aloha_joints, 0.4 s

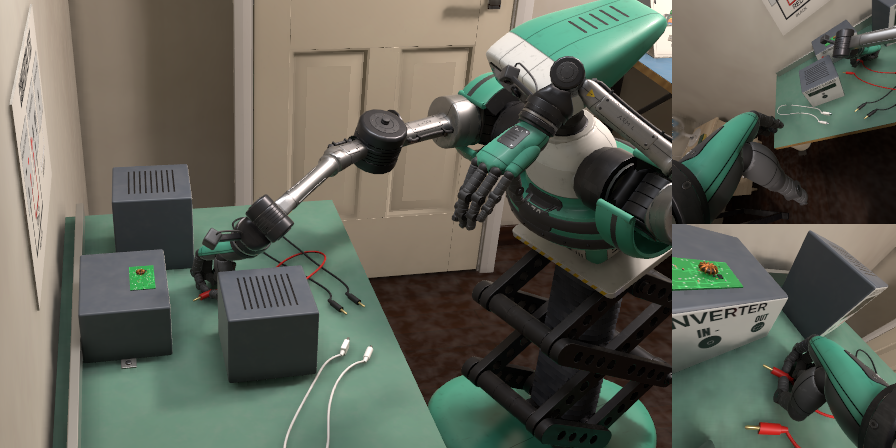R joints 115 2 -108 31 -111 88 -67, 772 -170 780, 16 3 -99, 19 -98 0, 0, tips 18 36 105, 20 55 107, 7 43 72, -9 41 64, -21 39 58. L joints 150 60 -82 118 96 -98 59, 469 181 1053, 0 0 -100, -100 0 0, 96, tips 15 12 123, 21 -106 124, 4 -106 125, -13 -107 122, -28 -104 102. Torso joints 89. Base. Camera 1361 1082 1710, -49 -72 -49, -84 54 5
[2.624, 1.043, -1.438, 2.065, 1.675, -1.712, 1.031, 1.00, 0.015, 0.012, 0.123, 0.021, -0.106, 0.124, 0.004, -0.106, 0.125, -0.013, -0.107, 0.122, -0.028, -0.104, 0.102, 2.003, 0.035, -1.880, 0.546, -1.936, 1.544, -1.176, 0.00, 0.018, 0.036, 0.105, 0.020, 0.055, 0.107, 0.007, 0.043, 0.072, -0.009, 0.041, 0.064, -0.021, 0.039, 0.058, 0.089, 0.000, 0.000, 0.000]

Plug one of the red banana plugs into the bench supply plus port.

[2.624, 1.044, -1.438, 2.065, 1.675, -1.712, 1.031, 1.00, 0.015, 0.012, 0.123, 0.021, -0.106, 0.124, 0.004, -0.106, 0.125, -0.013, -0.107, 0.122, -0.028, -0.104, 0.102, 2.051, 0.035, -1.867, 0.543, -1.925, 1.582, -1.210, 0.00, 0.020, 0.056, 0.093, 0.022, 0.036, 0.094, 0.007, 0.043, 0.068, -0.010, 0.040, 0.059, -0.020, 0.040, 0.055, 0.089, 0.000, 0.000, 0.000]
